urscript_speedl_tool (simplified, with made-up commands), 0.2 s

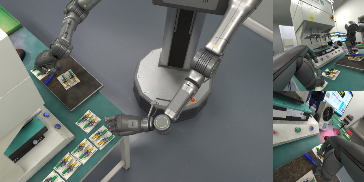R -434 1268 843, 0 100 0, -97 0 26, 9, tips 21 37 128, 21 75 130, 7 52 89, -12 48 79, -25 46 71. L -104 1225 561, -66 69 31, 75 60 26, 14, tips 20 -33 128, 21 -79 129, 7 -52 89, -12 -48 79, -26 -47 71. Camera 1329, 1 86 50, 100 -1 0

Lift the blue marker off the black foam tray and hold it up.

right: speedl(in_tool([0.000, 0.000, 0.000, 0.00, 0.00, 0.00]), a=5)
right: rq_move(236)
right: set_thumb([0.000, 0.000, 0.000])
right: set_index([0.000, 0.000, 0.000])
right: set_middle([0.000, 0.000, 0.000])
right: set_ring([0.000, 0.000, 0.000])
right: set_little([0.000, 0.000, 0.000])
left: speedl(in_tool([0.000, 0.000, 0.000, 0.00, 0.00, 0.00]), a=5)
left: rq_move(223)
left: set_thumb([0.000, 0.000, 0.000])
left: set_index([0.000, 0.000, 0.000])
left: set_middle([0.000, 0.000, 0.000])
left: set_ring([0.000, 0.000, 0.000])
left: set_little([0.000, 0.000, 0.000])
